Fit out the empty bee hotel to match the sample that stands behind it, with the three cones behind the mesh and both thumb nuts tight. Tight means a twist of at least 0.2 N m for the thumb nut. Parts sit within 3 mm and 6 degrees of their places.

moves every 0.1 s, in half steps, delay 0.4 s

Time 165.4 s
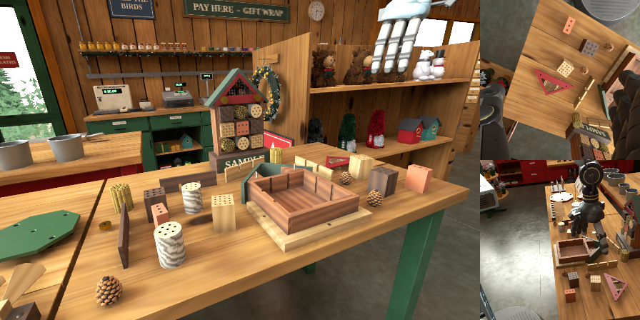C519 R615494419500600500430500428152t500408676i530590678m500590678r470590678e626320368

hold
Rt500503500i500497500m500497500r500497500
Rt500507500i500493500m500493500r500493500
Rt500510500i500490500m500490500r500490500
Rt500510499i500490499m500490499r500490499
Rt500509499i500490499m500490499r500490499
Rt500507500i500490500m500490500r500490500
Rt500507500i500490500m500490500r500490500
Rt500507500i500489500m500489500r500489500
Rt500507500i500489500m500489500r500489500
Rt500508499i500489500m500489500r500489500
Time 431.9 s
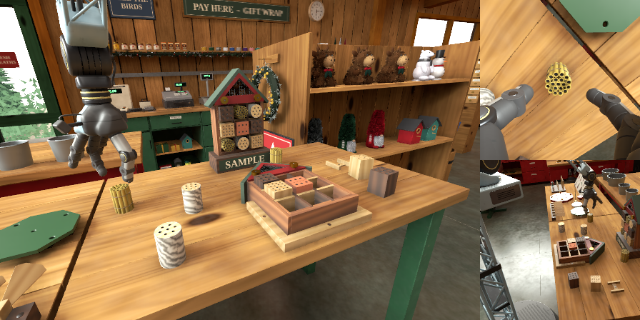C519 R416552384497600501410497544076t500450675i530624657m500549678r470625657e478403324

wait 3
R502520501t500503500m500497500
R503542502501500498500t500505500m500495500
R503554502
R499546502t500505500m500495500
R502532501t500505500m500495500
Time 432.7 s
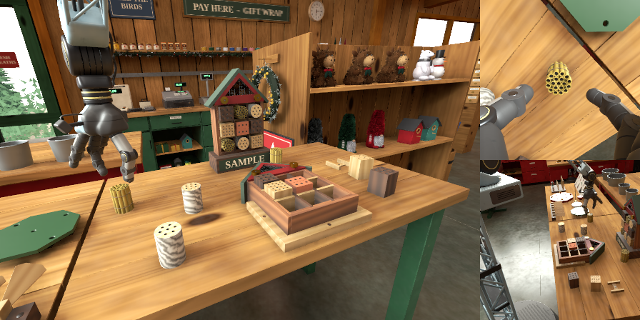C519 R416552384497600501410497544076t500450675i530624657m500549678r470625657e478403324

R502518501t500505500m500495500
Rt500505500m500495500
Rt500505500m500496500
Rt500504500m500496500
Rt500505500m500496500
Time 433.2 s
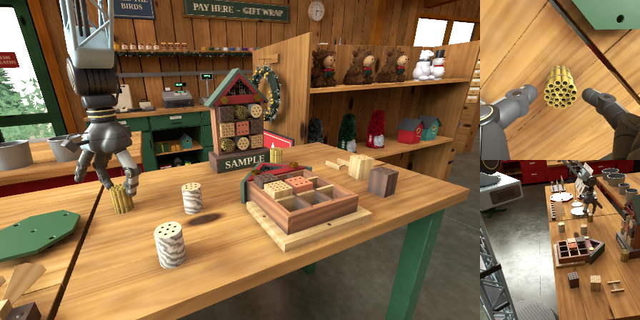C519 R417563384498600502410498544063t500456676i530624657m500542678r470625657e479413326

Rt500504500m500496500
Rt500505500m500496500
Rt500505500m500496500
Rt500503499m500495499r500499501
Rt500511497i500495505m500481495r500496504
Rt500519494i500493506m500468489r500493506
Rt500522493i500493506m500466487r500491507
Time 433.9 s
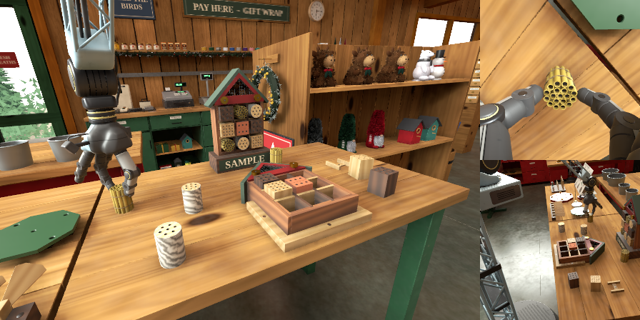C519 R417563384498600502410497544047t500464676i530624657m500535678r470625657e479413326

Rt500524493i500492506m500465487r500491507
Ri500492506r500494504
Ri500492506r500497502
Rt500523493i500492505
R500486500i500492505
R501464498i500493504r500502498
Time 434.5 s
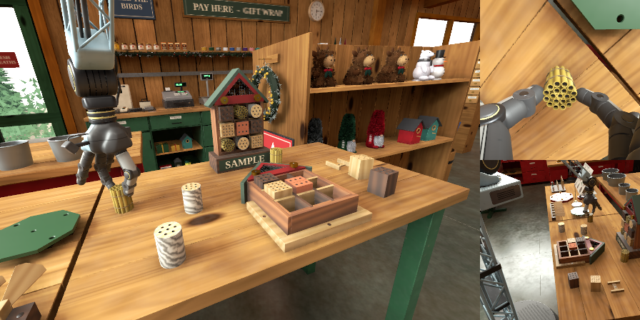C519 R417563384498600502410497544043t500466675i530617664m500532677r470612668e479413326

R498432499i500493504
R501402498e498420480
R513386498500498500500e503398476
R534388490500494500500i500497501e509384473
R567416484499486497500
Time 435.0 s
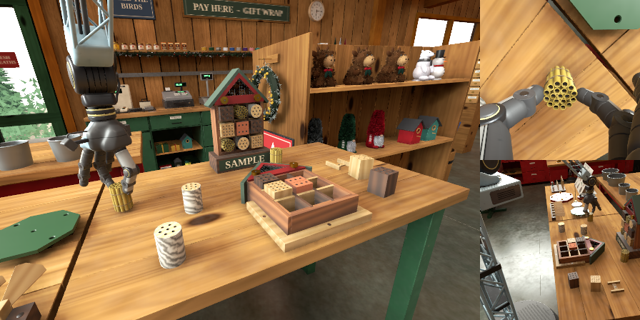C519 R417560384498600502410497544043t500466675i530605672m500532677r470605672e479410325

R602456477499478497500
R627492470499472497500i500497501
R635504468499472497500
R633504467499472497500e535428539
R633504467499472497500e539434548
